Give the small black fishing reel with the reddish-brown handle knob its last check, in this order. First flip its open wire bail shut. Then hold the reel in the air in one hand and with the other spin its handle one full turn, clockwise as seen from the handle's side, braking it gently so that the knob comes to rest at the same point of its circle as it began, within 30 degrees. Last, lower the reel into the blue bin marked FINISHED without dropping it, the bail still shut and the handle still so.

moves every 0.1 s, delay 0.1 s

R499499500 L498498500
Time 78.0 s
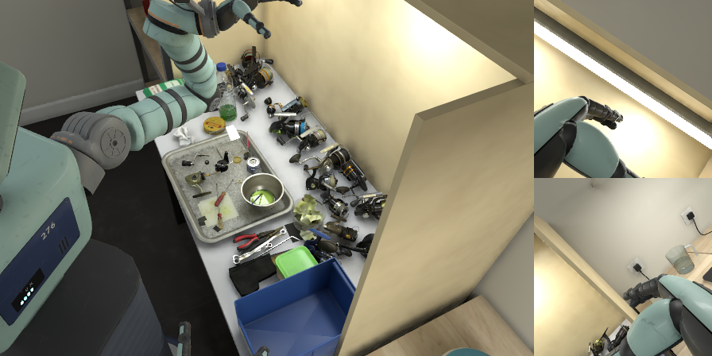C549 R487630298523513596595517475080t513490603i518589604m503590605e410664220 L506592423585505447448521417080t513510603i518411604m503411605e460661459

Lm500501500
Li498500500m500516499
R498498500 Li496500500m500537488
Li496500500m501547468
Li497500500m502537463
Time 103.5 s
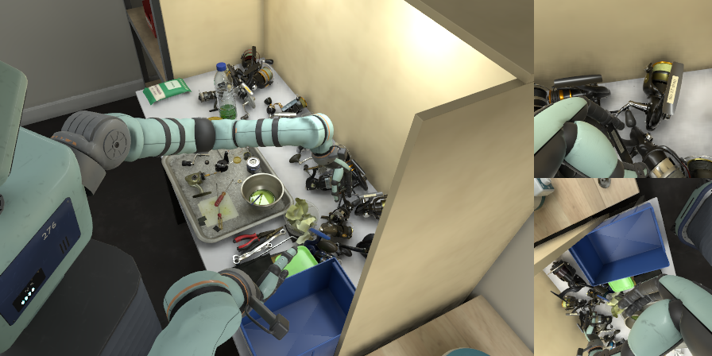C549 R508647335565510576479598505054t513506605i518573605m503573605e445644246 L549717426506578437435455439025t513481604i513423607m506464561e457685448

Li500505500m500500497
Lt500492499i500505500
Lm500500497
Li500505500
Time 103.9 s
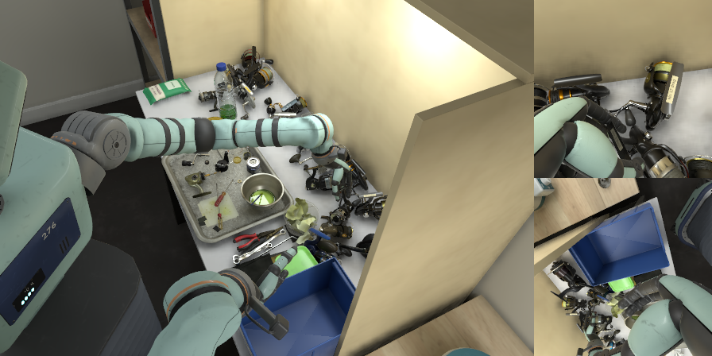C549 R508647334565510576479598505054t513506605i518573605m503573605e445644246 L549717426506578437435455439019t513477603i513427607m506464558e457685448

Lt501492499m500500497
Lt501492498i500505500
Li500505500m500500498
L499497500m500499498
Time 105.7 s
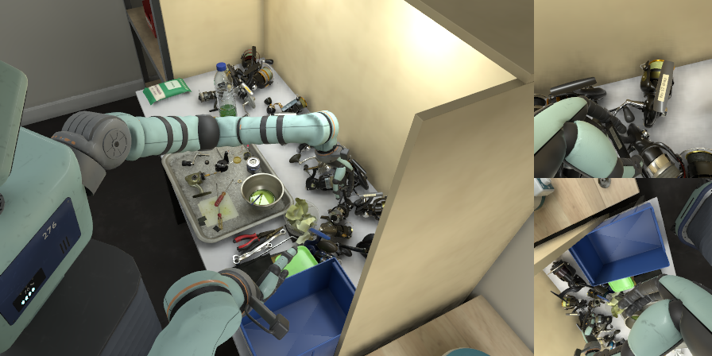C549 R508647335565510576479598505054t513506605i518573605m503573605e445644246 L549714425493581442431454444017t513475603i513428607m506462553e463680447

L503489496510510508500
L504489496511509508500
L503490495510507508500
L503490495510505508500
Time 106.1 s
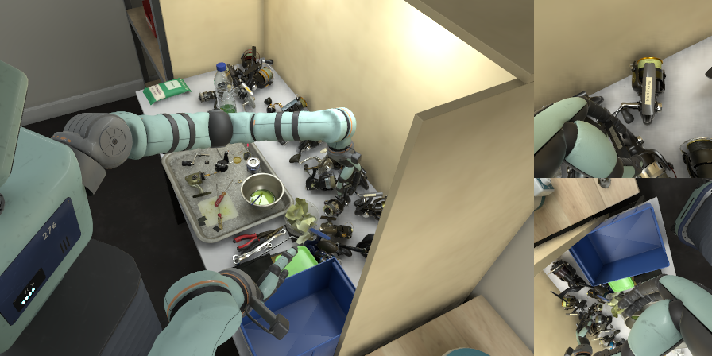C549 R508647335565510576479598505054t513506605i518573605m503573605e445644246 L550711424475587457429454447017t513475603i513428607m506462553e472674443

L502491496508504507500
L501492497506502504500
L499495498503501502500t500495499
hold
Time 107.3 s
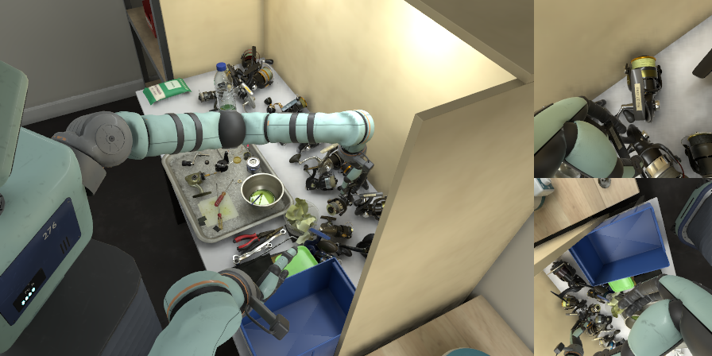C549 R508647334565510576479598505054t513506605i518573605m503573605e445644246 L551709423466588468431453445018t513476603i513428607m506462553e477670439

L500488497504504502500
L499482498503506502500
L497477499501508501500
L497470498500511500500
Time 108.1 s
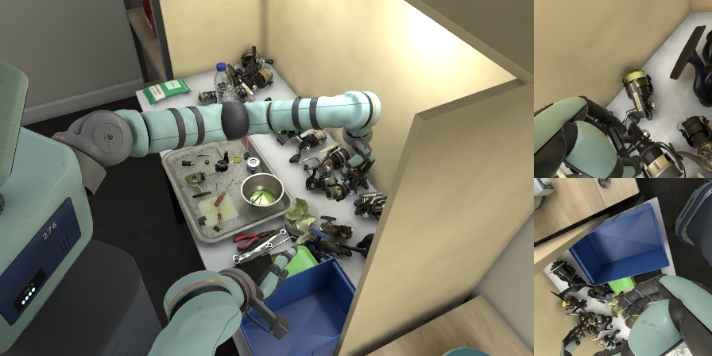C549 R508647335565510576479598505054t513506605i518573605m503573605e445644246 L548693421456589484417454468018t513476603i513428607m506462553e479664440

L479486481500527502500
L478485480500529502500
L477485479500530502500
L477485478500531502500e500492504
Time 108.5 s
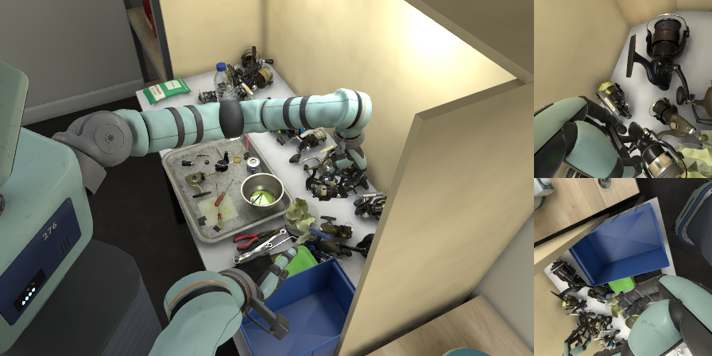C549 R508647335565510576479598505054t513506605i518573605m503573605e445644246 L539687413452588505413452504017t513476603i513429606m506462553e477664442

L477485478501532502500
L477484477501533502500
L476484476501534502500e503488500
L476485476501535502500e503485501
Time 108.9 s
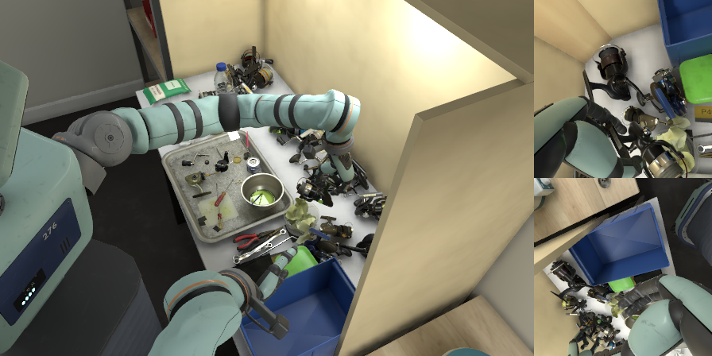C549 R508647335565510576479598505054t513506605i518573605m503573605e445644246 L530682404459586529426449544017t513476603i513429606m506462553e477659444

L476485476501535501500e505486498
L476485475501536501500e506487496
L476485475501536501500e507486495
L477486476501536501500e507485494
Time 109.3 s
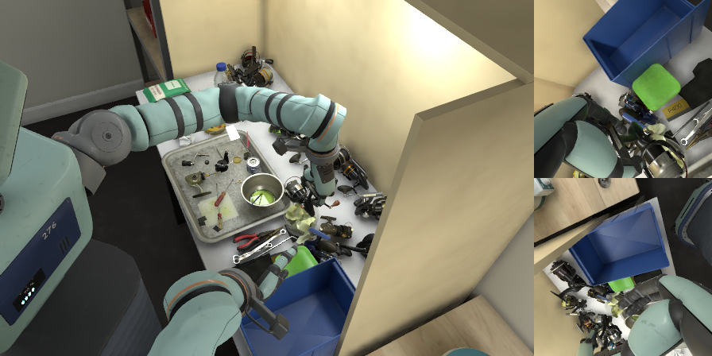C549 R508647335565510576479598505054t513506605i518573605m503573605e445644246 L521676395480585549459447574017t513476603i513429606m506462553e479652443

L478487477501537501500e508486492
L478486478501537501500e508487491
L479487478501536501500e508487491
L480487479501536500500e508486490
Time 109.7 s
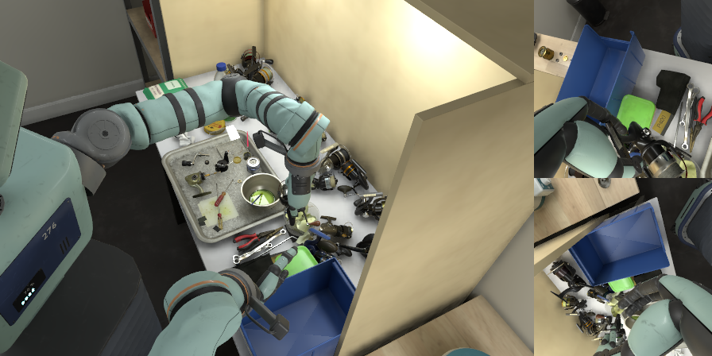C549 R508647335565510576479598505054t513506605i518573605m503573605e445644246 L513671385509584554504445584017t513476603i513429606m506462553e482646441

L481488480501536499500e507489490
L482489481501536499500e507489489
L484489482501535500500e507489489
L486490483500534500500e506492491
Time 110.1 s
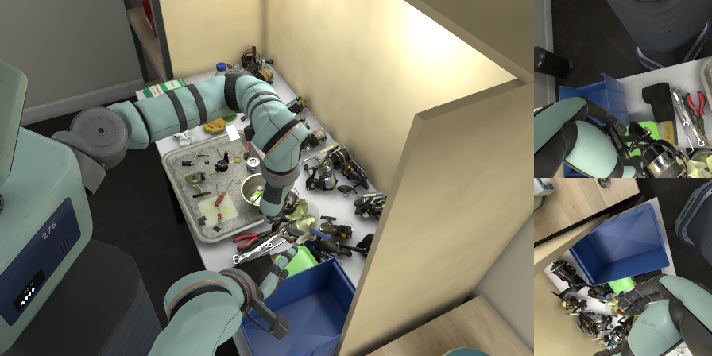C549 R508647335565510576479598505054t513506605i518573605m503573605e445644246 L506666377537582543546443568017t513476603i513429606m506462553e485640437

L487490484500533499500e506493489
R498502499499499499500 L489491486500532499500e505493491
R497505500497497498500 L490492487500531499500e504492492
R496507500496496497500 L492492487500530499500e504495492
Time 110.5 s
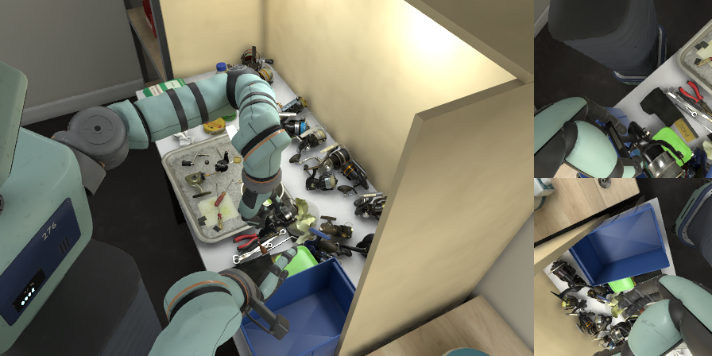C549 R507648334564510576480598504054t513506605i518573605m503573605e445645246 L502663370554581520573442537017t513476603i513429606m506462553e486636434

R496509501495495496500 L493492488500529499500e503494494
R496511501495495496500 L494493489499528499500e503496493
R496512502495494496500 L496494490499526499500e503498494
R497512504494494495500 L497494491500524499500e503499494
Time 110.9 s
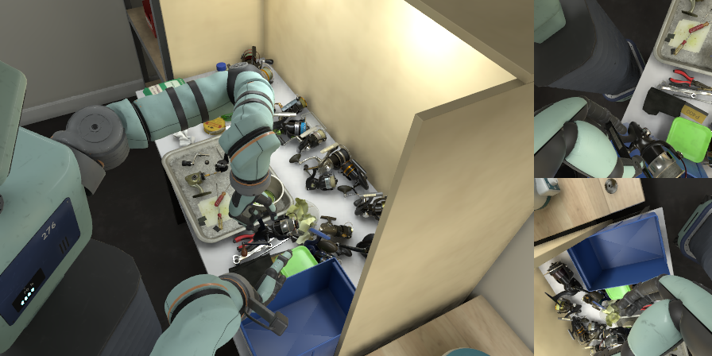C549 R506653335559513580485599495054t513506605i518573605m503573605e445646245 L500660364559581494581441504017t513476603i513429606m506462553e488634431

R498512505494494495500 L498494492500523499500e502498495
R497511505494494496500 L498494492499521499500e502498495
R497510505495495496500 L498495493499519499500e502500496
R498508505496496497500 L500496494499517499500e502501495
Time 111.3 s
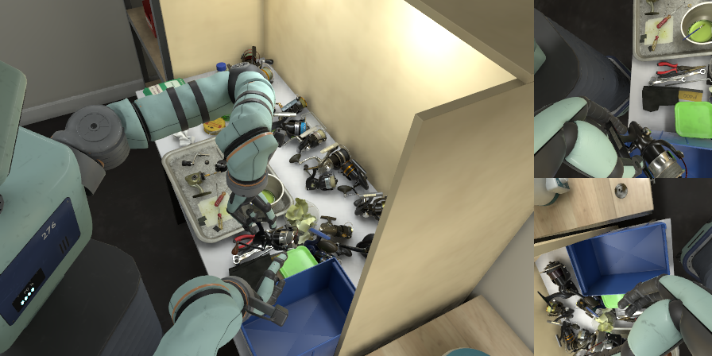C549 R505659338552516584493599485054t513506605i518573605m503573605e446646246 L499659359555580474577440477017t513476603i513429606m506462553e488633430

R498505505497497498500 L500496495500514500500e501498498
R498502503 L499497497500508500500e501498497
hold
hold
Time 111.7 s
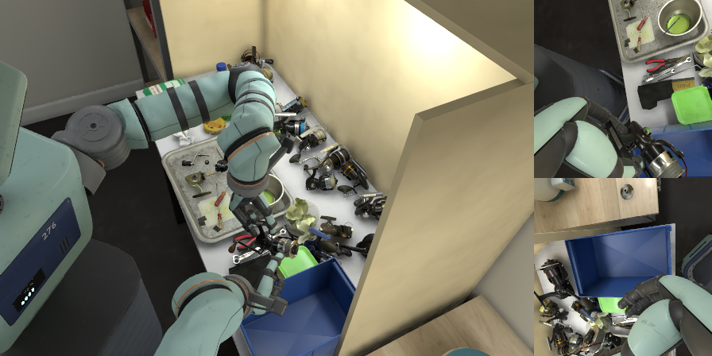C549 R505661339549518585496598482054t513506605i518573605m503573605e446646247 L499658358550580465572440465017t513476603i513429606m506462553e488632429

hold
hold
hold
R498497499 L499499500
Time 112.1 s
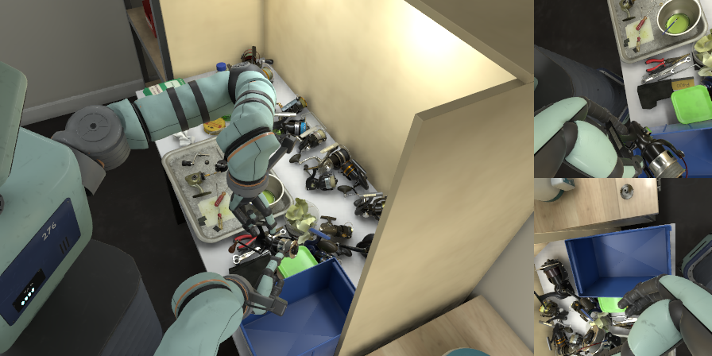C549 R505661339549518585496598482054t513506605i518573605m503573605e446646247 L499658358550579465572440465017t513476603i513429606m506462553e488632429

R497497499
hold
hold
R503501502500497499500
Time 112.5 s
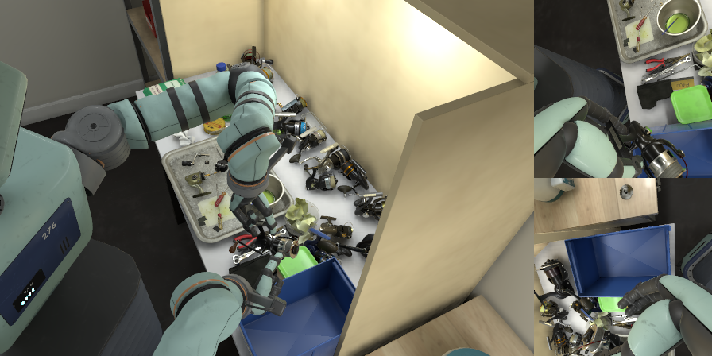C549 R505661339550518585496598482054t513506605i518573605m503573605e446646247 L500658358550579465572440465017t513476603i513429606m506462553e488633429

R506504506501494499500
R508504511502495499500
R508503515501497499500
R507502515
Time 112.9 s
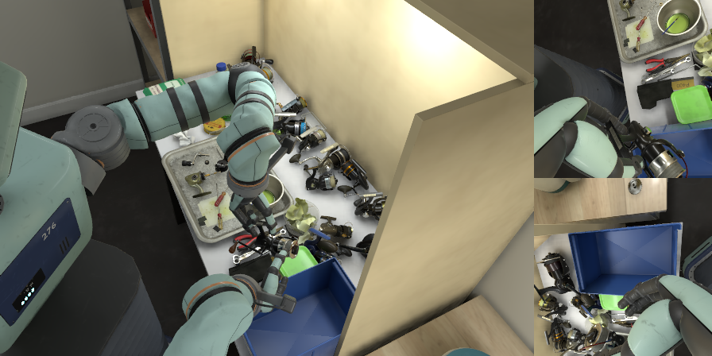C549 R508663343544516588499599483054t513506605i518573605m503573605e448648252 L500658358550579465572440465017t513476603i513429606m506462553e488633429

R506502514500500500500
R505501513
R503500510
R502500507
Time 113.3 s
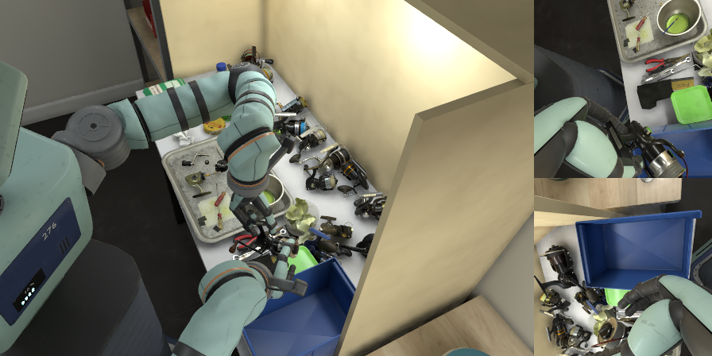C549 R511664349543516589499599483054t513506605i518573605m503573605e451648257 L500658358550579465572440465017t513476603i513429606m506462553e488633429

R501499505
hold
hold
hold
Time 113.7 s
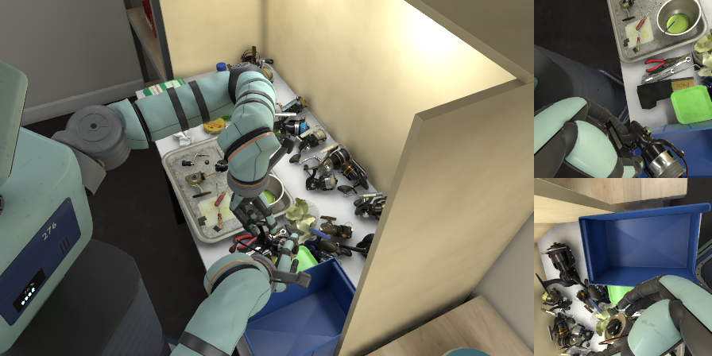C549 R512664351543516589499599483054t513506605i518573605m503573605e452648259 L500658358550579465572440465017t513476603i513429606m506462553e488633429

Rt500505500i500494500m500494500
R498498500501500500500t500510500i500489500m500489500
Rt500511500i500488500m500488500
Rt500511500i500488500m500488500
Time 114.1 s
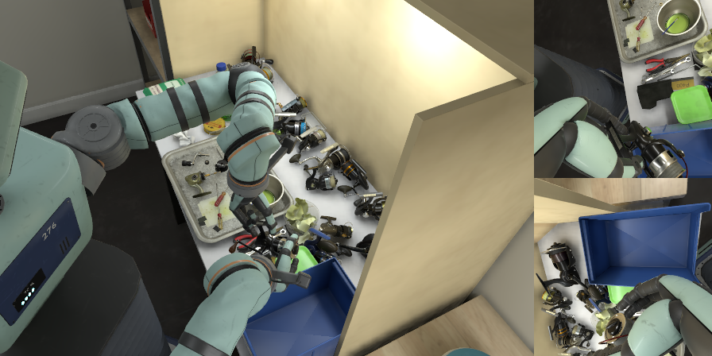C549 R512664351543515589499599484041t513512605i518565605m504566606e452648258 L500658358550579465572440465017t513476603i513429606m506462553e488633429

Rt500510500i500495500m500501500
Rt500497500i500495500m500502499 Lt499492499i500506500
R499498499t501502499i500498499m500496498
R499499499501501502500t502508498i500493498m500492498
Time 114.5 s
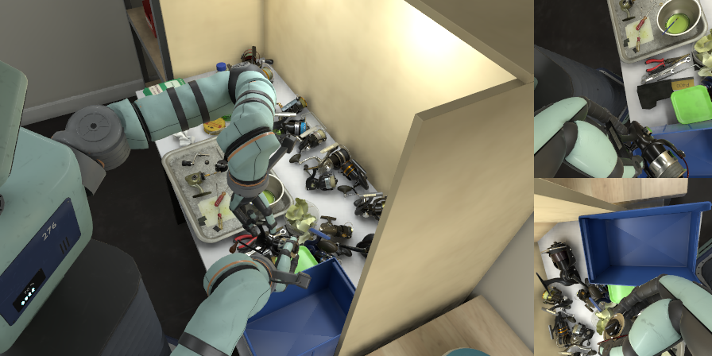C549 R512664351543515589499599484033t512516605i518559606m504565606e452648258 L500658358550579465572440465017t513476604i513429606m506462553e488633429

R500500498506502510500t502516496i499491497m500491498
R502502497511503519500i499491497 Lt501491498i500505500
R502504496514505525500t504515497i499491498m500491498
R502505496516505527500t505514497i500492498
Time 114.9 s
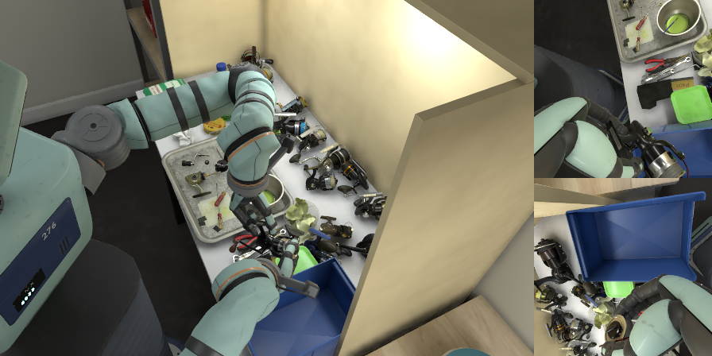C549 R513665351544514589479598495025t509521603i517555604m504562605e451652260 L500658358550579465572440465017t511476604i513430606m506462553e488633429

R501506496516505527500i500493499
R499506497515505525500t504510498m500490498
R498503499509503515500i500496499m500491498
R498500500503501505500t501505499i500495499
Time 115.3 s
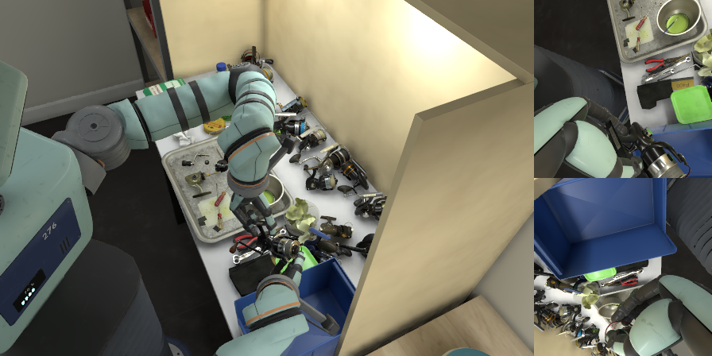C549 R514669350545511588445582518007t513531601i517548603m504554604e451658262 L500658358550579465572440465017t512475604i513430606m506462553e488633429

Rt500501500i500497500m500498500 Lt502492499
Rt500497501i500501501m500499501
R497500498t499494502i500504502m500502502
R496502497t499487503i500512502m500509502
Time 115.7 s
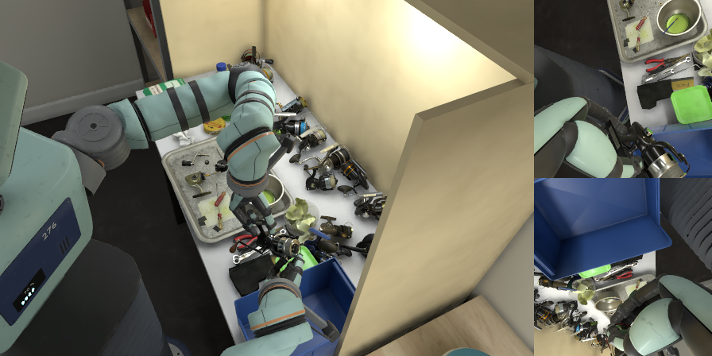C549 R513669350546511588444580519005t514531602i517547604m504552604e451659262 L500658358550579465572440465017t513475604i513429606m506462553e488633429

R493503492t499482503i500519502m500511501
R489505486t500483501i500518500m500514500
R484505479
R480504475
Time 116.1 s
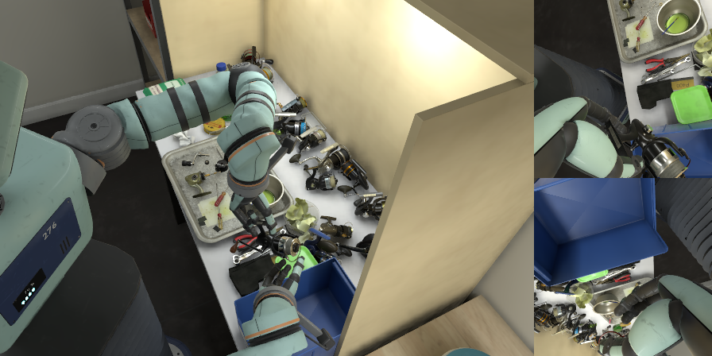C549 R510671345546511588444581519038t513514605i517566605m504565605e447662256 L500658358550579465572440465017t513475604i513429606m506462553e488633429

R470500480503500502500t500498500
R458495489507501505500
R454492499509501507500
R456490508509501507500
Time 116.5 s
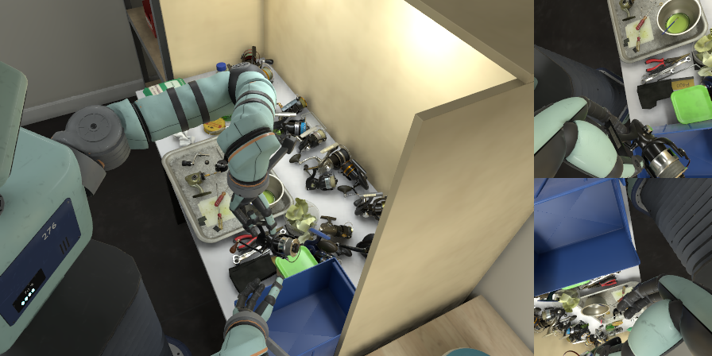C549 R496671338547508588441576525045t513510605i517569605m504568605e438669245 L500658358550579465572440465017t513475604i513429606m506462553e488633429

R463490514509501507500
R471491518508501506500
R482493514505500504500
hold
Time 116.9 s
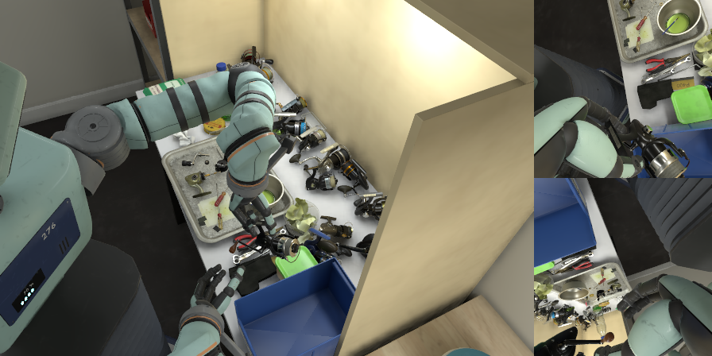C549 R482667344549502587435567535045t513510605i517569605m504568605e435675245 L499658358550579465572440465017t513475604i513429606m506462553e488633429

R498498501
hold
Rt500502500i500499501m500499500
R499499504501499501500t500506500i500495501m500495500
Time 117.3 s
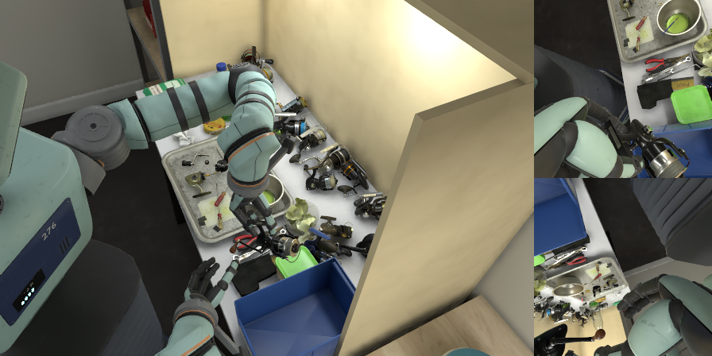C549 R481667345548501588434566535045t513510605i517569605m504568605e435675245 L500658358550579465572440465017t513475604i513429606m506462553e488633429

R501500509502498502500
R504500513t500505500i500495500m500495500
R506499515t500504500i500494500m500495500
R505499513t500504500i500494500m500495500
